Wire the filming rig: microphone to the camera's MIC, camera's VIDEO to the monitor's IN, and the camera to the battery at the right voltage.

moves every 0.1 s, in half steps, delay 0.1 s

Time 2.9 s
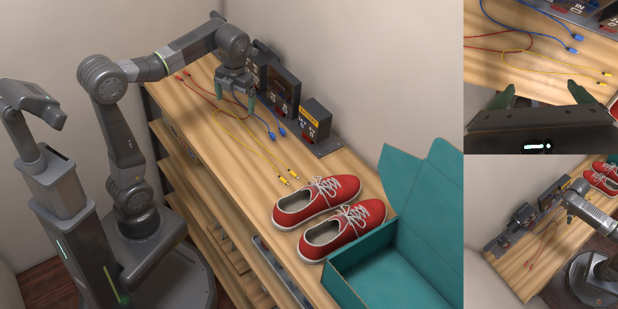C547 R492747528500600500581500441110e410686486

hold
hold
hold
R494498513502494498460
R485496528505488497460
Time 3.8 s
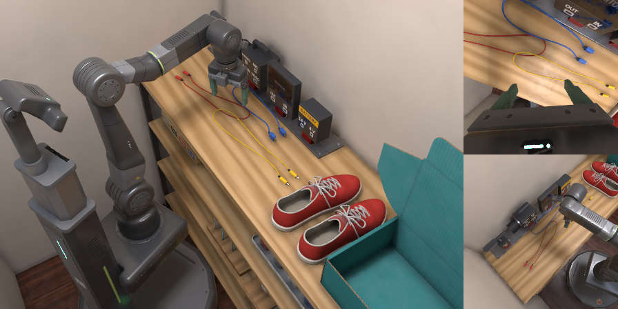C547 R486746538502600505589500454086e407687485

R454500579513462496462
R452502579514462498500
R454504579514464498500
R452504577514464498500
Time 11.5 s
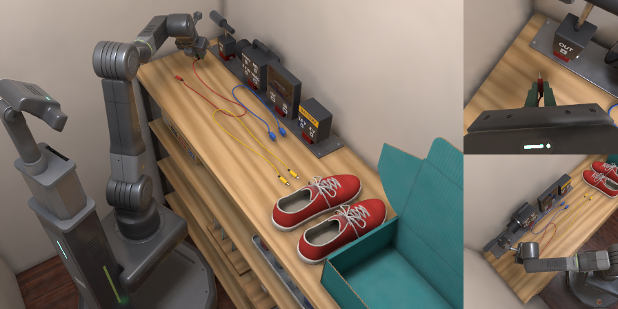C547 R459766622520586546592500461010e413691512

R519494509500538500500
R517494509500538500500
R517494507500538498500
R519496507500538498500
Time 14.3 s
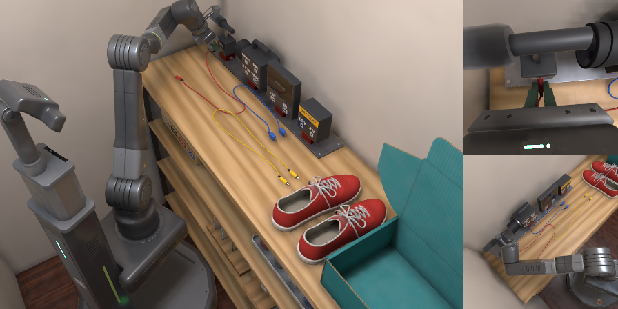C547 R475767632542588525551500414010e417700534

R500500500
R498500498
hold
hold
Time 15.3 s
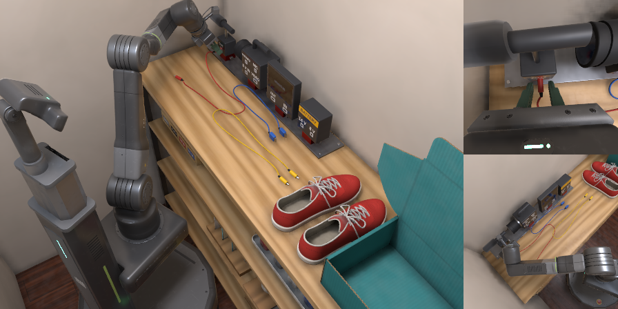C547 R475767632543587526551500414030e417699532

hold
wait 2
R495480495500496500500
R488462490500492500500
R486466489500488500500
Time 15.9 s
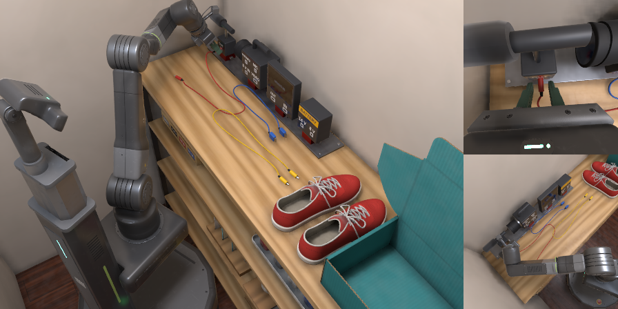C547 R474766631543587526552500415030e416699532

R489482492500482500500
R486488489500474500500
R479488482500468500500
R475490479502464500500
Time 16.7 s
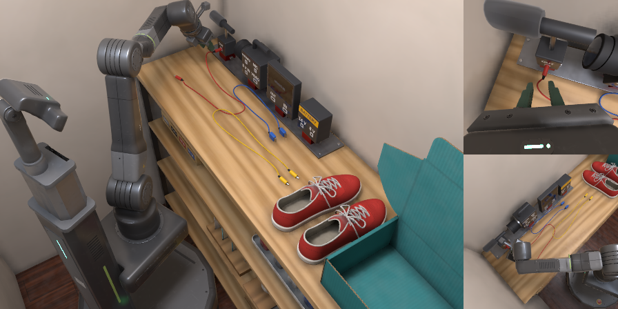C547 R466760626529586541582500443030e414693518

R472504477500462500500
R473504479500462500500
R473504479500462502500
R473504479500462502500
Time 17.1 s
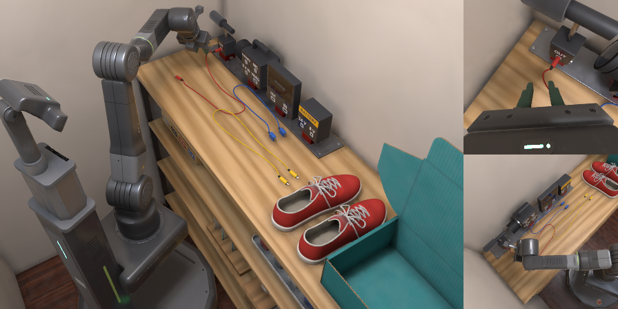C547 R460761621516586548595499469030e413691511

R473506477500462500500
R473508477500462500500
R473506477500462500500
R473508479500462500500
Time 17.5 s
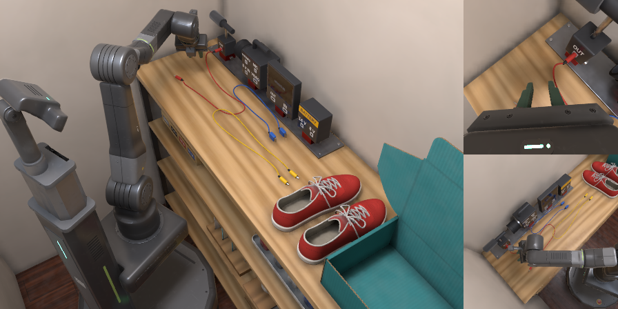C547 R454762617502586551600500497030e413690506

R473508479500462500500
R473510477498462500500
R473510477498462500500
R473510479500462500500
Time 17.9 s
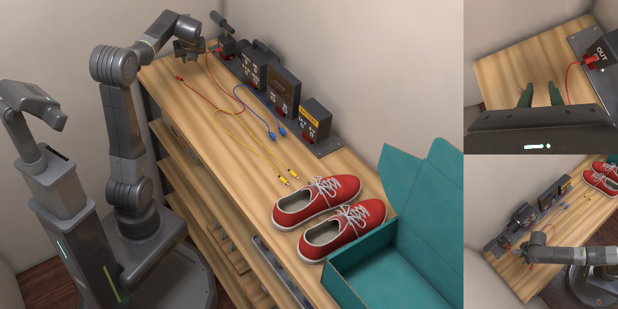C547 R448764613488586549597500525030e413689504

R475510479500462500500
R475512479500462500500
R475514481500462502500
R475518481500462502500
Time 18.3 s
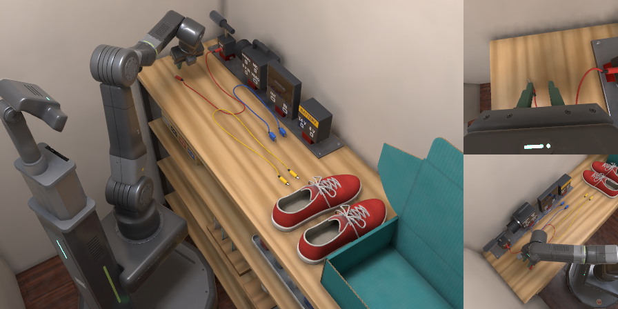C547 R443767608475586543586499551030e414689505

R478518484500464500500
R484516489500474500500
R491512494500484500500
R494508497
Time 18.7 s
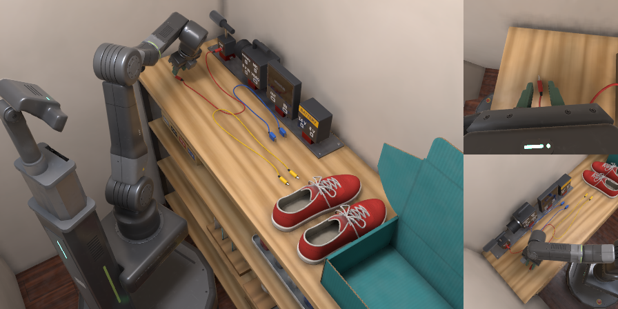C547 R438771605464586536571500571030e415690507

R498502500
hold
hold
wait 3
R500508498500498500500
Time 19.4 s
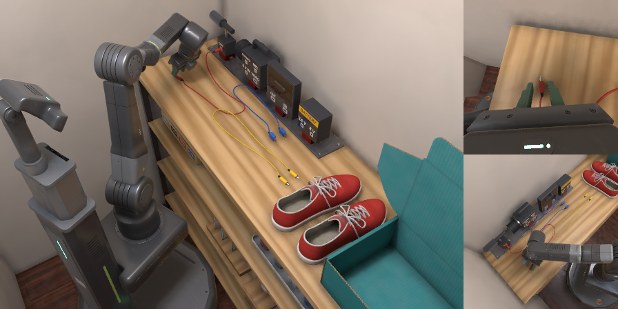C547 R438772605463586535568500573030e416690508

R500520498
R500528498498498500500
R500528498
R500522498
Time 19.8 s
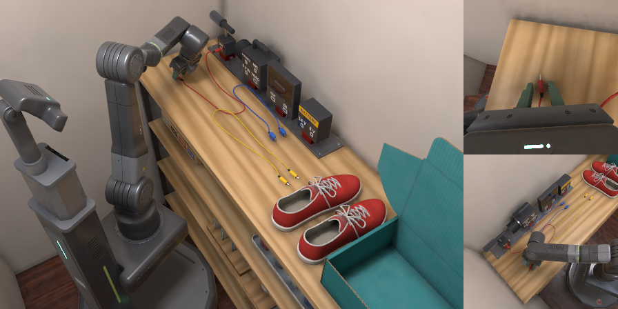C547 R438776605463587533567501574030e416691510

R500512498
R500504498
hold
R500502498500500500470
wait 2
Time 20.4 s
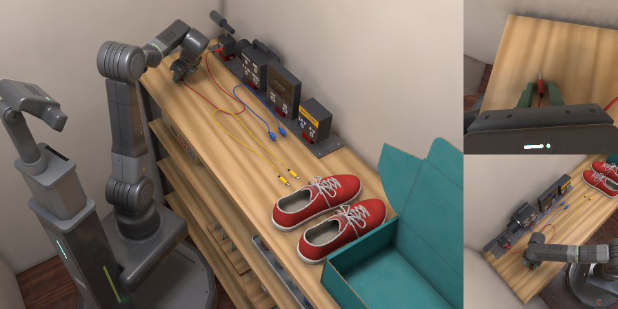C547 R438779605463587534567500574030e417691511

hold
hold
hold
hold
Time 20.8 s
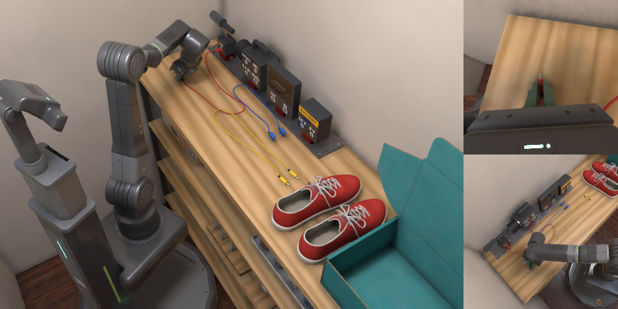C547 R438779605463587534567500574010e417691511

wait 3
R501496496500504500500
R507488493500508500500
R518476489500518500500
R529470487500528500500
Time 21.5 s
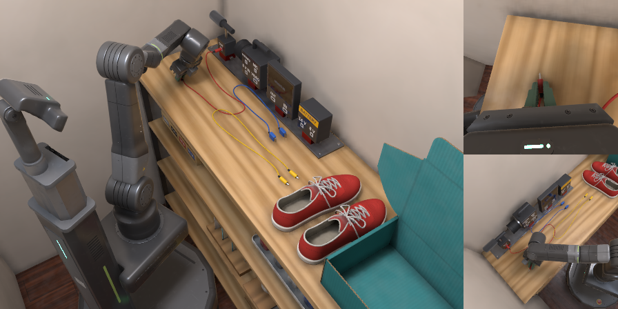C547 R439778605464587535569500572010e416691510

R535472484500534500500
R538474482500538500500
R540476480500538498500
R540476480500538498500
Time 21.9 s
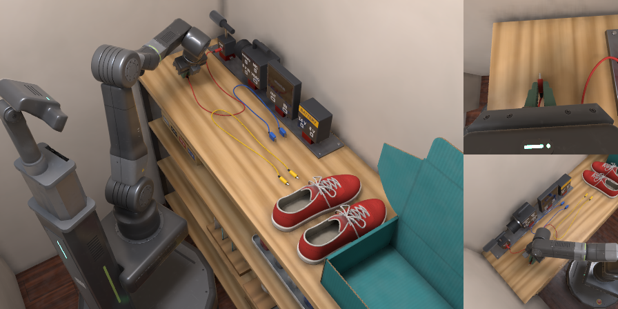C547 R446772602473587542585501553010e415689503

R542478481500538500500
R542480479500538500500
R542480479500538500500
R542480479502538498500
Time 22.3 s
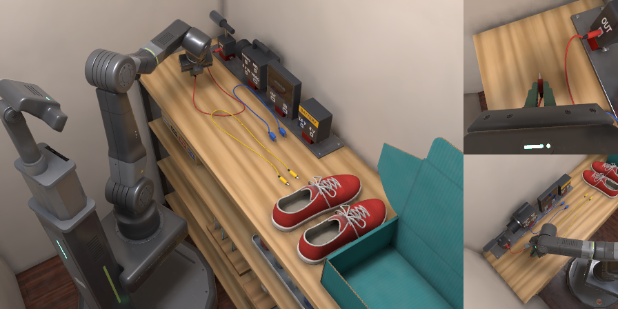C547 R455767598486587548596500527010e412688496

R542482479500538498500
R542482479500538500500
R544482481500538500500
R544482479500538500500
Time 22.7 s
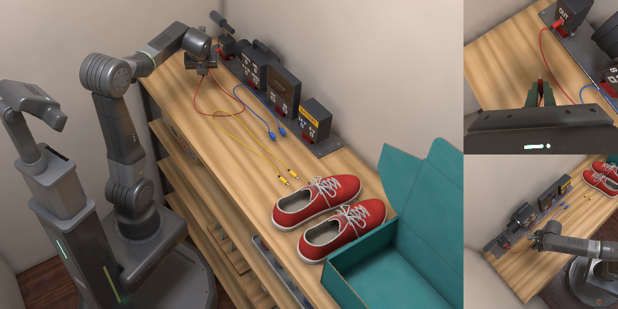C547 R464763593500586550600500499010e410687492

R542482479500538500500
R542484479500538498500
R545484477500538498500
R545484477500538500500
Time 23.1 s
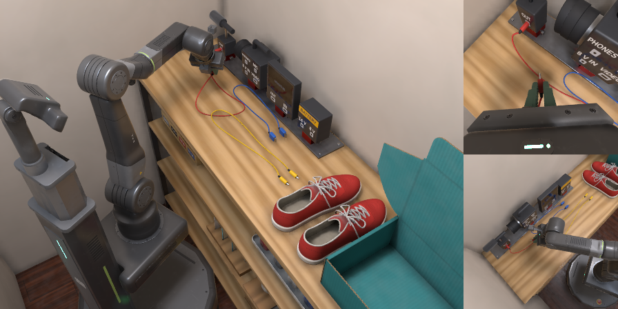C547 R474760589515586548596500471010e409687489

R544484479500538500500
R544486479500538498500
R545486477500538498500
R545488477500538500500
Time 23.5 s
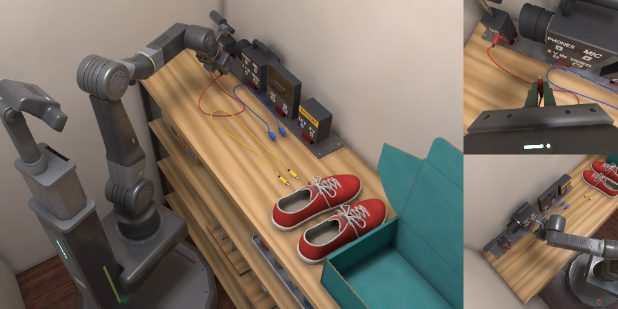C547 R483756584528586542583500445010e410687489

R544488479500538500500
R544490479500538498500
R544492481500534498500
R543498483500528500500
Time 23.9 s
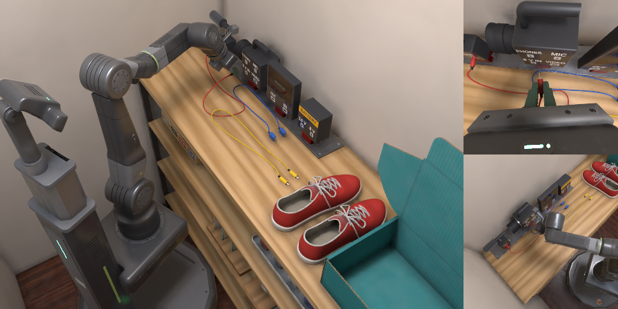C547 R493754580539586533565500424010e411687491

R534502490500518500500
R521504494500510500500
R509502497
hold
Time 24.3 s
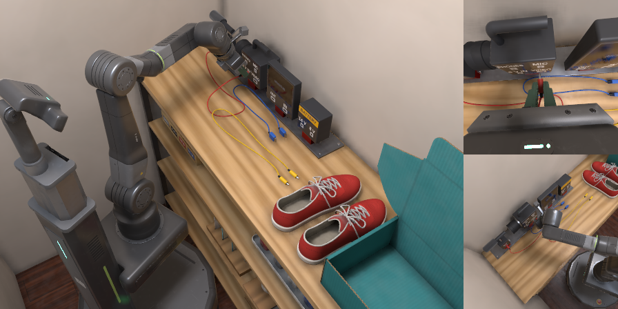C547 R500754577543586527552500415010e414688495

hold
hold
hold
hold
R498500500
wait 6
R504500501
R510500504
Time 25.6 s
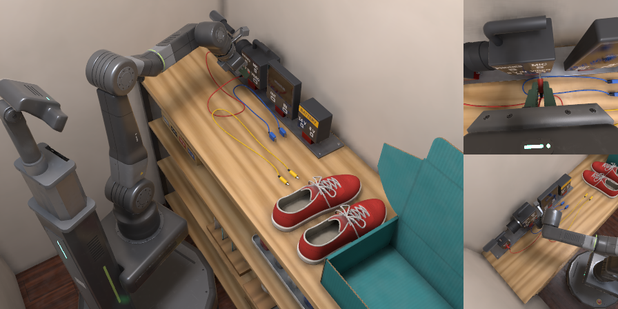C547 R501755577544586527552500415010e414688495

R515500507
R521500510
R522498512
R522500512
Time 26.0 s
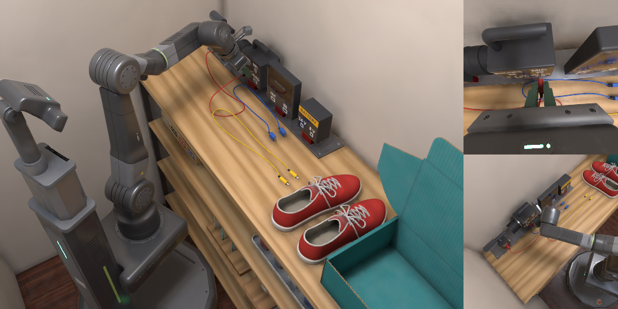C547 R504755579543586527552500415010e416688498

R520498514
R522498514
R518500511
hold
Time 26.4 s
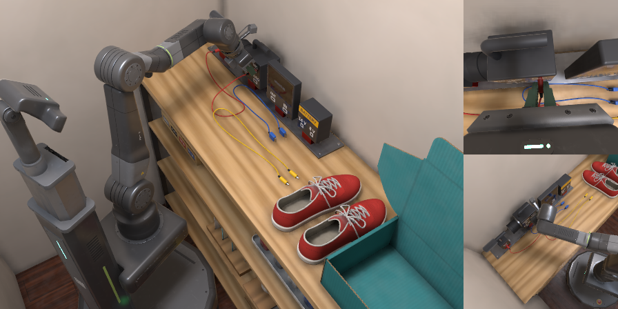C547 R506755580542587525552500415010e418689501

R509500506
R504500503
R498500500
R496500497
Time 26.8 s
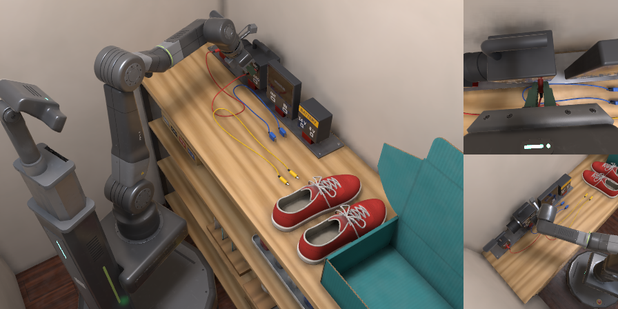C547 R506755580543587526552500415010e418689501

R496500497
hold
hold
R496500497500500500520
hold
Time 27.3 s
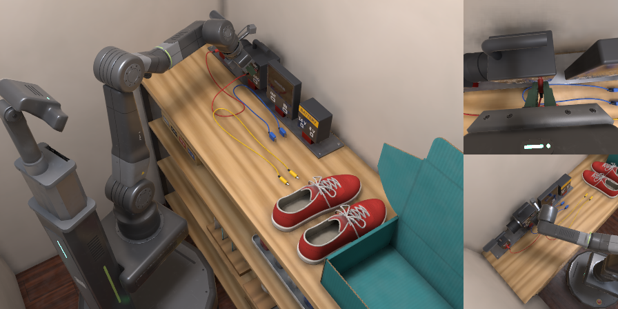C547 R506755580544586527552500415010e417689500

hold
R496500497
hold
hold
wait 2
